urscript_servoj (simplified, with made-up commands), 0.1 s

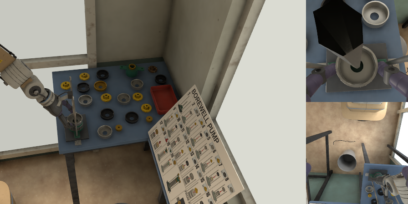R joints 168 -20 -146 63 -60 98 69, 339 -67 443, 0 0 -100, 0 100 0, 126, tips 0 -74 146, 0 74 147. L joints 101 -6 -125 55 -50 -2 -115, 610 86 64, 52 -2 -86, -5 -100 0, 51, tips 0 34 145, 0 -34 146. Torso joints 419. Base. Camera 584 -719 1080, 27 61 -75, 95 -28 11
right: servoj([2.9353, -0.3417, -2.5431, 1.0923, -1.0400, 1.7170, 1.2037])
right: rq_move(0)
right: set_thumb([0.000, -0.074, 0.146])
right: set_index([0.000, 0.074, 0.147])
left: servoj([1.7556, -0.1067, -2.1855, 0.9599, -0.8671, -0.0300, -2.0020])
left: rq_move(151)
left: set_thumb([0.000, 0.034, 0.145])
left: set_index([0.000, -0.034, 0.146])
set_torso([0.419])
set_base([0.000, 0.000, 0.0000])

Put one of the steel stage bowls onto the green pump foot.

right: servoj([2.9329, -0.3431, -2.5462, 1.0893, -1.0369, 1.7185, 1.2046])
left: servoj([1.7537, -0.1081, -2.1888, 0.9468, -0.8635, -0.0192, -2.0120])
left: rq_move(179)
left: set_thumb([0.000, 0.033, 0.145])
left: set_index([0.000, -0.032, 0.146])
